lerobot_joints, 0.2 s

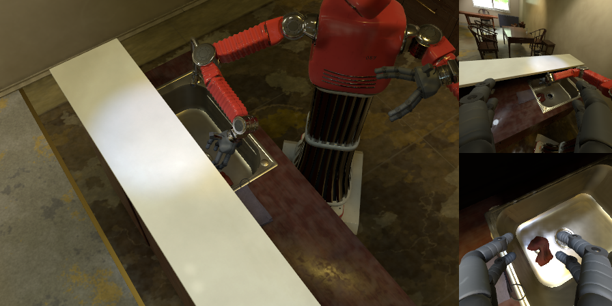R joints 46 67 -60 114 -140 100 24, 447 -484 968, 17 -53 -83, -96 -29 0, 69, tips 19 -43 147, 18 43 147, -18 43 146, -18 -43 147. L joints 82 38 -26 111 -76 79 -79, 439 74 1468, 25 -88 -39, -93 -33 14, 126, tips 18 74 147, 18 -74 147, -18 -74 147, -18 74 147. Torso joints 537. Camera 1424 -171 2606, -52 -13 -85, -20 98 -3
{"right_j1.pos": 45.7, "right_j2.pos": 67.2, "right_j3.pos": -59.6, "right_j4.pos": 113.8, "right_j5.pos": -140.5, "right_j6.pos": 99.9, "right_j7.pos": 24.4, "right_grip.pos": 55, "right_thumb_x.pos": 18.6, "right_thumb_y.pos": -42.6, "right_thumb_z.pos": 146.6, "right_index_x.pos": 18.4, "right_index_y.pos": 42.7, "right_index_z.pos": 146.7, "right_middle_x.pos": -18.4, "right_middle_y.pos": 42.6, "right_middle_z.pos": 146.4, "right_ring_x.pos": -18.4, "right_ring_y.pos": -42.9, "right_ring_z.pos": 146.6, "left_j1.pos": 81.5, "left_j2.pos": 37.5, "left_j3.pos": -26.4, "left_j4.pos": 110.7, "left_j5.pos": -75.9, "left_j6.pos": 79.4, "left_j7.pos": -79.0, "left_grip.pos": 100, "left_thumb_x.pos": 18.4, "left_thumb_y.pos": 74.0, "left_thumb_z.pos": 146.6, "left_index_x.pos": 18.4, "left_index_y.pos": -74.1, "left_index_z.pos": 146.5, "left_middle_x.pos": -18.4, "left_middle_y.pos": -74.1, "left_middle_z.pos": 146.5, "left_ring_x.pos": -18.4, "left_ring_y.pos": 74.1, "left_ring_z.pos": 146.5, "t1.pos": 537.1}

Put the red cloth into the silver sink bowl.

{"done": true}
